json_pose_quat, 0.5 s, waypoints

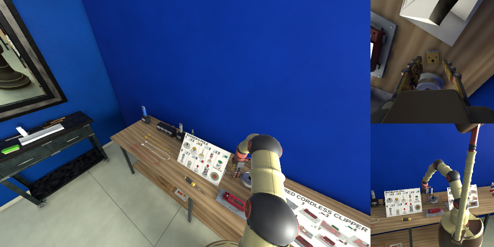R 597 -320 74, -2 1 -100, 97 -23 -2, 60. Base. Camera 68 173 1014, 80 -13 -59, -16 -99 0
{"arm": {"position": [0.597, -0.320, 0.074], "rotation": [0.010, -0.785, -0.620, 0.005], "gripper": 0.060}, "base": [0.000, 0.000, 0.000]}

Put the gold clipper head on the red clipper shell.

{"arm": {"position": [0.599, -0.318, 0.025], "rotation": [0.002, -0.780, -0.625, 0.003]}}
